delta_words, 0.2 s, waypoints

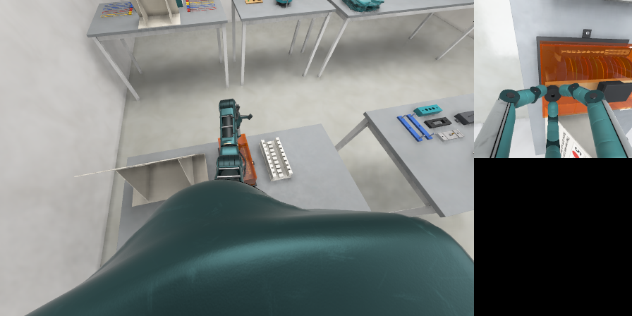R -29 722 506, -5 98 -16, -28 -17 -94, 25, tips 0 -21 152, 18 10 152, -18 11 152. Base. Camera 1674, 0 89 46, 100 0 0

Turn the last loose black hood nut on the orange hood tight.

R right 0 cw 1 close 18t500517491i477487486m523486486 B500500500
